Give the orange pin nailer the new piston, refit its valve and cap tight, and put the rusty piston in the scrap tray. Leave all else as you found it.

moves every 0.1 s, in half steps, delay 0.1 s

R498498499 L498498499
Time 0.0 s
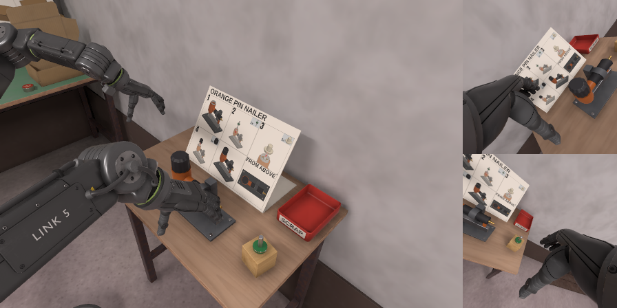C539 R481611341500600500588500548081t513490603i518589604m503590605r489590602l476588586e424566263 L439619444500600500412500452081t513510603i518411604m503410605r489410602l476412586e347576461

R497496501 L498496499
R497488501e501488503 L498488499e503490499
R497474501e502474501 L497474501e502476501
R497460498e502460501 L497460501e502460501
R497448498e502450501 L496448499e502450501
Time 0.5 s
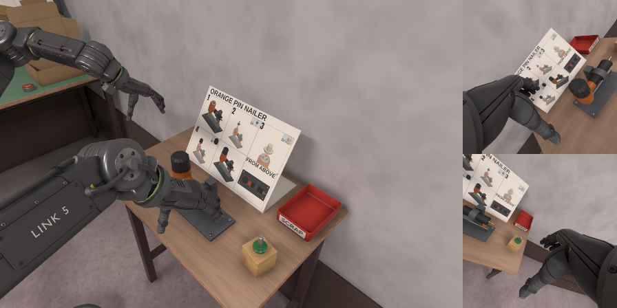C539 R481608341500600500588500548081t513490603i518589604m503590605r489590602l476588586e424562263 L439616444500600500412500452081t513510603i518411604m503410605r489410602l476412586e347572461

R497438498e501444503 L497438498e501444498
R497434501e499442504 L498432499e501444498
R497438501e499444504 L498438499e501446498
R497442501e501448503 L497444501e503448499
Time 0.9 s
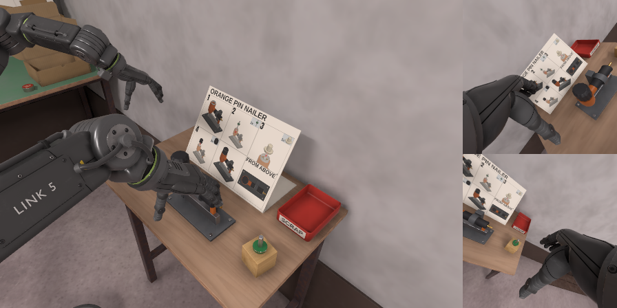C539 R481599341500600500587500548081t513490603i518589604m503590605r489590602l476588586e424555263 L439607443500600500412500452081t513510603i518411604m503410605r489410602l476412586e347565461

R498448499e503450502 L497450501e503450499
R498448499e503450502 L497448501e503450499
R498450499e503448502 L498450499e502450501
R498446499e501446503 L497446498e503448499
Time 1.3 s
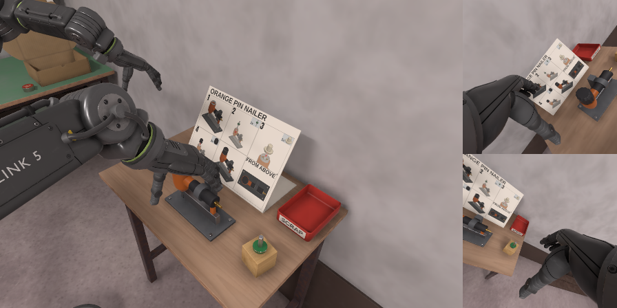C539 R481590341500600500588500548081t513490603i518589604m503590605r489590602l476588586e424546263 L439598444500600500412500452081t513510603i518411604m503410605r489410602l476412586e347556461

R497448501e501446503 L497448498e503448499
R496448499e501448503 L497448501e503450499
R496448499e502450501 L497450501e503450499
R498448499e503450502 L497450501e502450501
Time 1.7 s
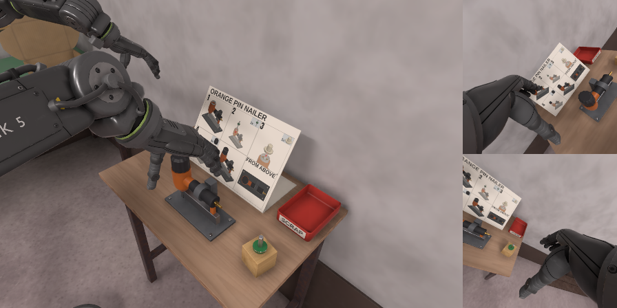C539 R481580341500600500588500548081t513490603i518589604m503590605r489590602l476588586e424535263 L439588443500600500412500452081t513510603i518411604m503410605r489410602l476412586e347545461

R498446499e503448502 L498446499e503448499
R498448499e503446502 L498448499e502448501
R496446499e501444503 L498446499e503446499
R496450499e503446502 L496450499e502448501
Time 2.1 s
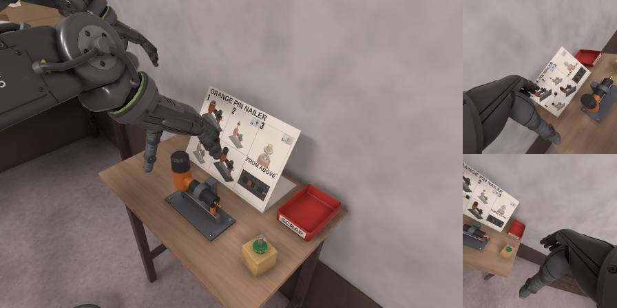C539 R481571341500600500588500548081t513490603i518589604m503590605r489590602l476588586e424526263 L439579443500600500412500452081t513510603i518411604m503410605r489410602l476412586e347536461

R497456501e503448502 L496456499e502450501
R497468501e503462502 L496468499e502464501
Re503478502 Le502480501
hold
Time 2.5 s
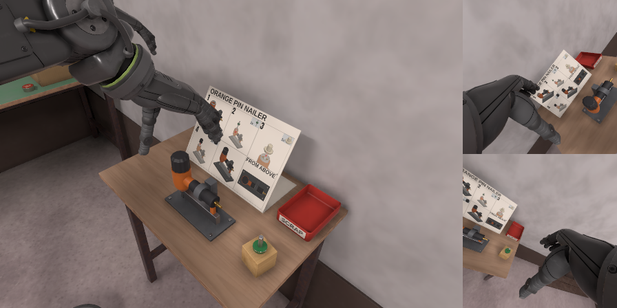C539 R481564341500600500588500548081t513490603i518589604m503590605r489590602l476588586e424519263 L439572443500600500412500452081t513510603i518411604m503410605r489410602l476412586e347529461

hold
hold
hold
B502498502
